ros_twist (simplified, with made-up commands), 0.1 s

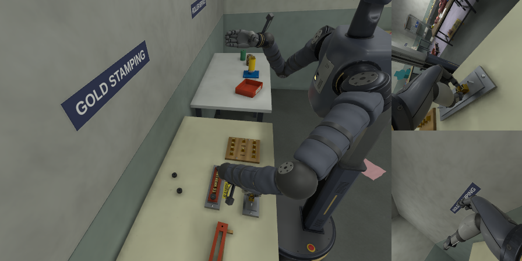R 433 -83 1457, 5 98 17, 98 -9 20, 96, tips 15 -12 123, 21 106 124, 4 106 125, -13 107 122, -28 104 102. L 334 284 896, -3 -28 -96, 100 0 -3, 4, tips 15 -32 124, 16 -58 126, 7 -45 63, -10 -43 56, -22 -42 51. Base. Camera 396 820 1726, 23 -73 -65, -97 -23 -9

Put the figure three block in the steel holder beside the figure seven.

right_twist: {linear: {x: 0.000, y: 0.000, z: 0.000}, angular: {x: 0.00, y: 0.00, z: 0.00}}
right_gripper: {position: 0.096}
right_thumb: {thumb_x: 0.000, thumb_y: 0.000, thumb_z: 0.000}
right_index: {index_x: 0.000, index_y: 0.000, index_z: 0.000}
right_middle: {middle_x: 0.000, middle_y: 0.000, middle_z: 0.000}
right_ring: {ring_x: 0.000, ring_y: 0.000, ring_z: 0.000}
right_little: {little_x: 0.000, little_y: 0.000, little_z: 0.000}
left_twist: {linear: {x: 0.001, y: 0.000, z: -0.028}, angular: {x: 0.00, y: 0.00, z: 0.00}}
left_gripper: {position: 0.000}
left_thumb: {thumb_x: 0.000, thumb_y: 0.000, thumb_z: 0.000}
left_index: {index_x: 0.000, index_y: 0.000, index_z: 0.000}
left_middle: {middle_x: 0.000, middle_y: 0.000, middle_z: 0.000}
left_ring: {ring_x: 0.000, ring_y: 0.000, ring_z: 0.000}
left_little: {little_x: 0.000, little_y: 0.000, little_z: 0.000}
cmd_vel: {linear: {x: 0.000, y: 0.000}, angular: {z: 0.00}}
